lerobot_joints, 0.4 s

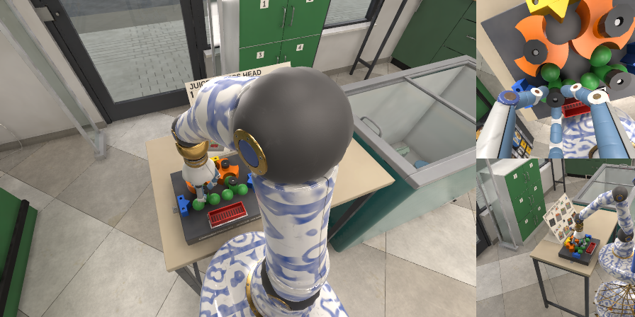R joints -39 7 -22 128 4 46 153, 372 101 114, 0 0 -100, -75 -67 0, 24, tips 0 -21 145, 18 7 145, -17 11 145. Torso joints 525. Base. Head -21 51. Camera 12 124 694, 59 -22 -78, -35 -94 0
{"j1.pos": -38.7, "j2.pos": 6.6, "j3.pos": -21.9, "j4.pos": 128.4, "j5.pos": 3.5, "j6.pos": 45.8, "j7.pos": 152.8, "grip.pos": 17, "thumb_x.pos": 0.0, "thumb_y.pos": -20.7, "thumb_z.pos": 144.7, "index_x.pos": 17.8, "index_y.pos": 7.4, "index_z.pos": 145.0, "middle_x.pos": -16.6, "middle_y.pos": 11.2, "middle_z.pos": 145.1, "t1.pos": 524.9, "forward.pos": 0.0, "left.pos": 0.0, "turn_left.pos": 0.0, "pan.pos": -20.6, "tilt.pos": 51.0}

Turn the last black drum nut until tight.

{"j1.pos": -36.3, "j2.pos": 6.4, "j3.pos": -19.0, "j4.pos": 128.5, "j5.pos": 2.8, "j6.pos": 45.7, "j7.pos": 125.7, "grip.pos": 21, "thumb_x.pos": 0.0, "thumb_y.pos": -24.8, "thumb_z.pos": 143.9, "index_x.pos": 20.2, "index_y.pos": 10.5, "index_z.pos": 144.2, "middle_x.pos": -20.9, "middle_y.pos": 12.6, "middle_z.pos": 144.4, "t1.pos": 524.9, "forward.pos": 0.0, "left.pos": 0.1, "turn_left.pos": 0.0, "pan.pos": -20.6, "tilt.pos": 51.0}
